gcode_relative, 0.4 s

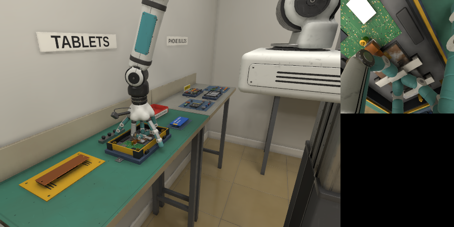R 536 41 29, 0 -7 -100, 0 -100 7, 12, tips 0 -13 132, 106 -35 135, 8 12 133, -7 12 133, -106 -34 135. Base. Camera 105 640 401, 43 -83 -35, -89 -46 1

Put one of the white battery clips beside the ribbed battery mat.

G91 G1 X-0.1 Y2.2 Z3.4 A-3.1 B-0.1 C0.0 S0.0
M100 (index) -0.8 1.2 0.8
M100 (middle) -1.3 -2.7 -1.6
M100 (ring) 1.3 -2.7 -1.6
M100 (little) 1.1 0.1 1.1
